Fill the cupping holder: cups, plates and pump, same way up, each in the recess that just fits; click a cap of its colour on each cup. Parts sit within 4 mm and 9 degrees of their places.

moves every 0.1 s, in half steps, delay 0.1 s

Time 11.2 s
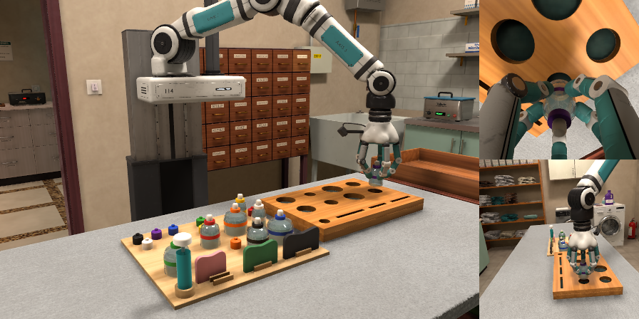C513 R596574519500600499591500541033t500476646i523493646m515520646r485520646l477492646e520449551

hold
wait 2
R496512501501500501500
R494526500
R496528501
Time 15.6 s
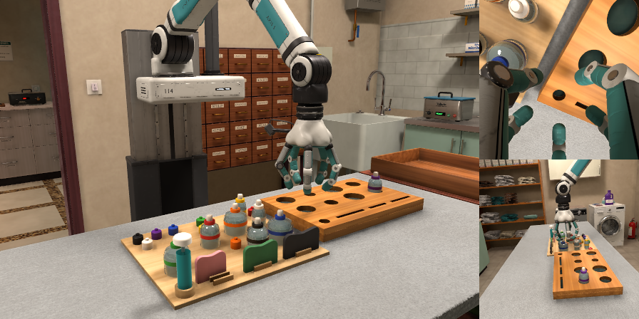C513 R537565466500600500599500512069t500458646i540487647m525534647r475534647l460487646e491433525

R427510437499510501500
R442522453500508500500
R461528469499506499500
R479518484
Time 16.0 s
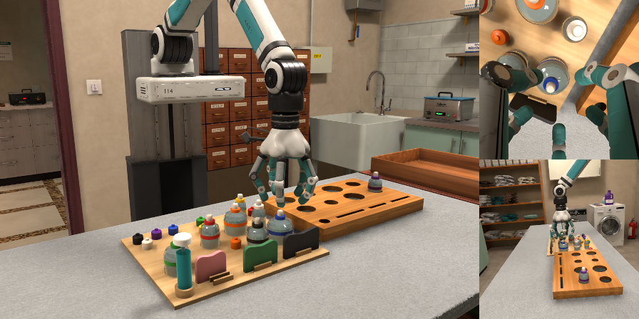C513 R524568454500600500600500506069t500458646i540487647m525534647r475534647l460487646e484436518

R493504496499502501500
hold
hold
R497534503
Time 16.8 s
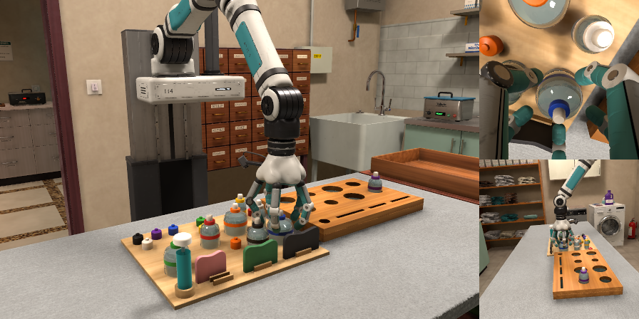C513 R522583452499600500600501504069t500458646i540487647m525534647r475534647l460487646e485445513

hold
hold
hold
Rt500501500i498501500m499499500r501499500l501500500
Rt500505500i495502500m497496500r503496500l505501500
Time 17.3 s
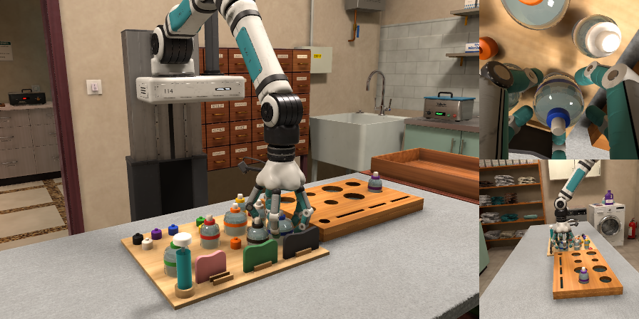C513 R522585452500600500600500504069t500458646i540487647m525534647r475534647l460487646e486447512

Rt500508500m495493500r505493500l508502500
Rt500505500i495502500m497496500r503496500l504501500
Rt500505500i495501500m497496500r503496500l504502500
Rt500501500i497501500m499499500r501499500l500501500
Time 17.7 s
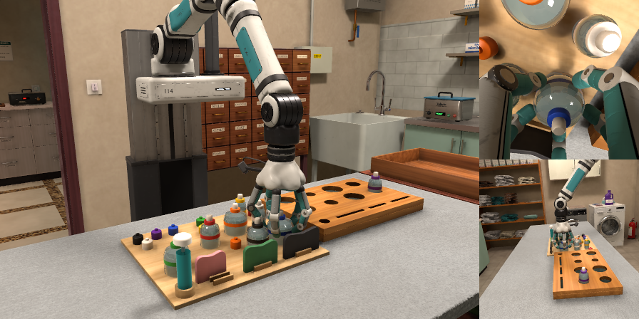C513 R522585452500600500600500504057t500464647i535489647m522530647r478530647l465488647e486447512

Rt500506498i492502497m494492497r506492497l509503497
Rt500512495i484505493m490486493r511485493l517505493
R497496500t500516493i479507490m486481490r514480489l522507490
R497478500t500515494i480507491m487482491r513481490
R500458506l520506491
R515446530m487483491
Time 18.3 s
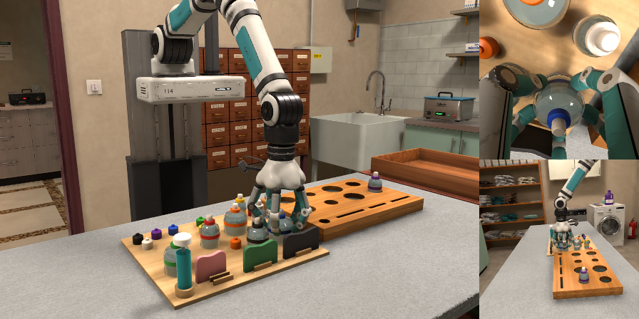C513 R522583452500600500600500504053t500466646i533489646m520528646r479528646l467489646e486446513

R532446555
R545462574
R552484584
R554496590
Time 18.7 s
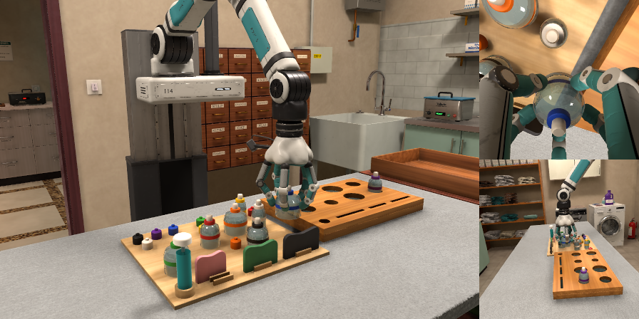C513 R528573463500600499600500504053t500465646i533489646m520528646r479528646l467489646e488436520

R553498588
R551496590
R551496590
R553498588
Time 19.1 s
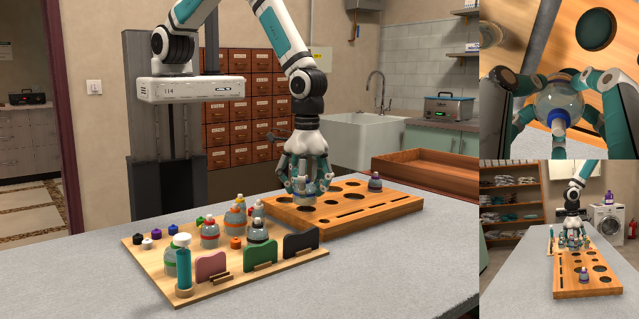C513 R541573482499600499600501504053t500466646i533489646m520528646r479528646l467489646e495432530

R553498588
R553498588
R553498588
R553500588
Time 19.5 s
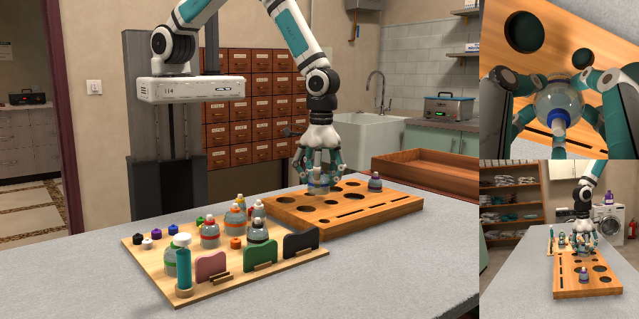C513 R553573502499600499600501504053t500466646i533489646m520528646r479528646l467489646e502430540

R550502585
R542508571
R529512553
R514508528
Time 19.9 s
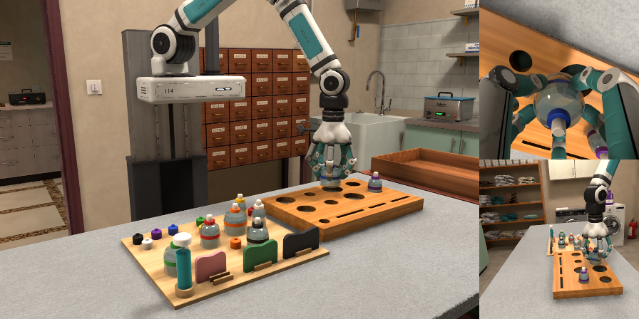C513 R564574519499600499600501504053t500466646i533489646m520528646r479528646l467489646e509431549

hold
hold
R496498499501500499500
R497498500
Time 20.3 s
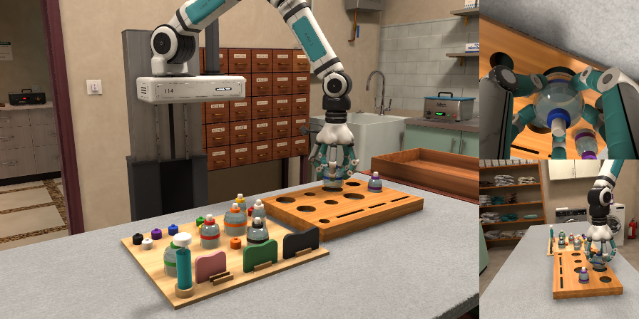C513 R567575524499600500600501504053t500466646i533489646m520528646r479528646l467489646e511432551

hold
R497498503
R497508503
R497516503
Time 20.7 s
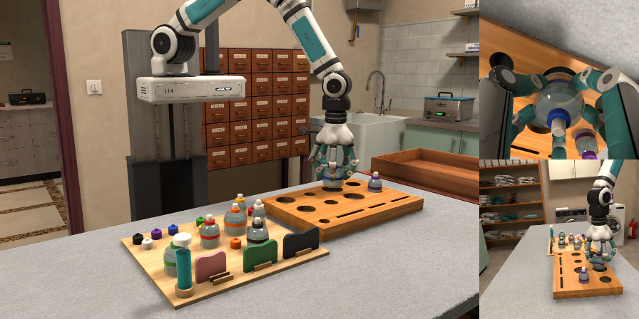C513 R567575524500600500600500504053t500466646i533489646m520528646r479528646l467489646e510432551

R497518503
R496516501
R497516500
R497518500
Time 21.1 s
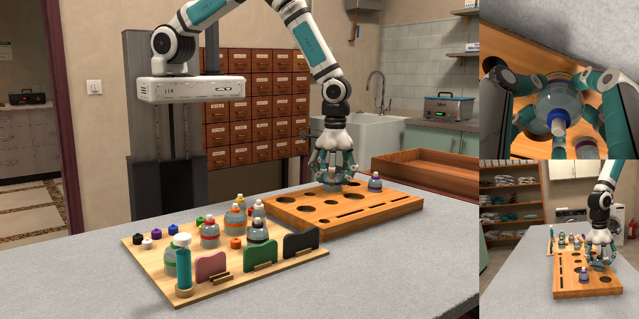C513 R566579524500600500600500504053t500466646i533489646m520528646r479528646l467489646e512434550

hold
R499502501
hold
hold
